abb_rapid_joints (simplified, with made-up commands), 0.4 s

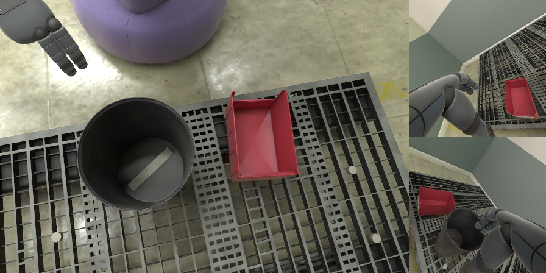R joints -20 34 30 139 39 -65 9, 400 -401 573, 0 0 -100, 100 0 0, 70, tips 17 -3 105, 26 83 107, 7 83 107. L joints 103 10 -94 113 43 -98 102, 534 -25 672, 0 0 -100, -100 0 0, 83, tips 17 11 104, 26 -92 107, 7 -92 107. Torso joints 70. Camera 707 -407 960, -15 22 -96, 64 77 7
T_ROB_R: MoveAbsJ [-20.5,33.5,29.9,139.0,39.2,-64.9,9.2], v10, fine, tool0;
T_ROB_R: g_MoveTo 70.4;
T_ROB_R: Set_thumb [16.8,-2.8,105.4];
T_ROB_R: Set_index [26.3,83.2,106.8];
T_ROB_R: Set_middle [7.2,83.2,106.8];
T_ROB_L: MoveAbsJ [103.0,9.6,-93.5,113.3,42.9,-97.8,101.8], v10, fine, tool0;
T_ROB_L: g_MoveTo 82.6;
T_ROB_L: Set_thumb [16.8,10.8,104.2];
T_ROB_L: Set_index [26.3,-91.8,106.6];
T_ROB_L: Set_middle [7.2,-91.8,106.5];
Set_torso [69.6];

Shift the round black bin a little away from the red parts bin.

T_ROB_R: MoveAbsJ [-12.6,37.7,24.8,130.8,39.8,-63.9,8.7], v150, fine, tool0;
T_ROB_R: g_MoveTo 52.1;
T_ROB_R: Set_thumb [16.9,6.4,105.5];
T_ROB_R: Set_index [26.3,73.1,106.7];
T_ROB_R: Set_middle [7.2,73.1,106.7];
